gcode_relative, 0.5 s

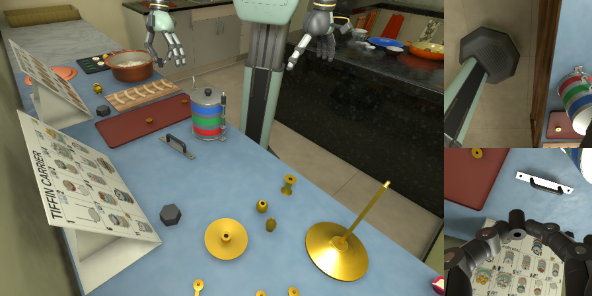R 567 -244 1154, 26 2 -96, -7 100 0, 11, tips 0 -16 144, 23 77 145, 0 13 146, -23 77 145. L 448 243 1182, -1 0 -100, 83 -56 0, 126, tips 0 86 139, 23 -84 140, 0 -84 140, -23 -84 140. Base. Camera 1237 248 1456, -70 -26 -67, -37 93 2

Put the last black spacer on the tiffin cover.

T1 G91 G1 X-55.2 Y70.0 Z-0.5 A0.4 B0.0 C6.5 S0.0
T2 G91 G1 X-0.3 Y0.8 Z-0.1
